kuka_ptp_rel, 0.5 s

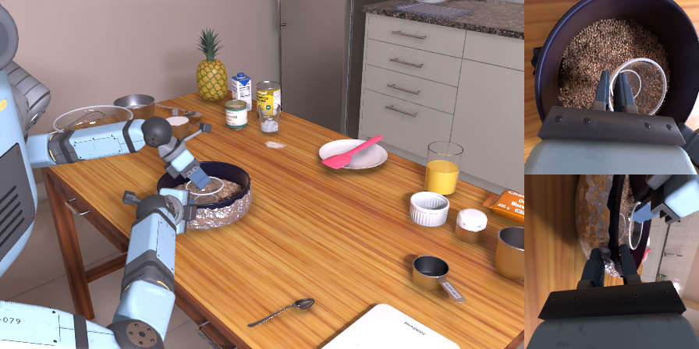R joints 56 -20 -98 79 -155 33 -51, 319 425 819, 11 88 -47, 8 46 88, 27. L joints -44 37 40 130 47 -66 -152, 330 579 810, 58 8 -81, 40 -90 19, 11. Torso joints 219. Camera 607 -621 1461, -9 88 -46, 100 9 -2

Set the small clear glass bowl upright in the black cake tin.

R: PTP_REL {A1 0.01, A2 0.00, A3 0.00, A4 0.05, A5 -0.01, A6 0.10, A7 0.01}
R: GRIP(22.8)
L: PTP_REL {A1 -0.07, A2 -0.15, A3 0.10, A4 0.02, A5 0.10, A6 0.22, A7 -0.11}
L: GRIP(35.5)
